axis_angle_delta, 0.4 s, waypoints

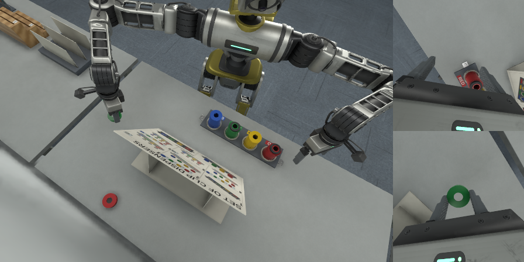R 421 -406 102, 16 -14 -98, -68 -74 0, 50. L 366 351 129, 16 12 -98, 58 -81 0, 105. Base. Camera 669 -12 744, -40 -9 -91, -30 95 4

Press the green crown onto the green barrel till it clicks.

right position: -4.4 9.5 0.0; rotation: 0.22 0.12 -0.97 1.4; gripper: 4.0
left position: 0.8 4.8 0.2; rotation: 0.93 -0.33 0.17 0.3
base: 0.0 0.0 0.0
